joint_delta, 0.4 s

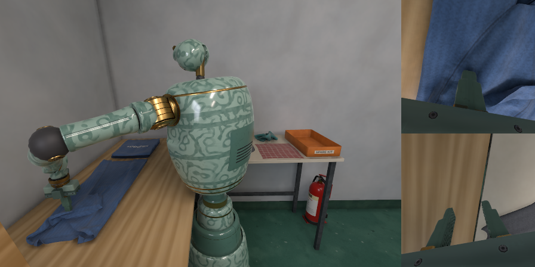R joints 84 70 -85 107 105 -93 -84, 474 -383 966, 18 -3 -98, -50 -87 -6, 43. L joints 70 82 -94 93 -116 70 -46, 373 522 834, 0 1 -100, -64 -77 -1, 0. Torso joints 344. Base. Camera -504 629 1357, 65 -70 -31, -74 -67 -4

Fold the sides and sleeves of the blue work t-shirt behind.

R500500500500500500500500 L470555490546507453506500
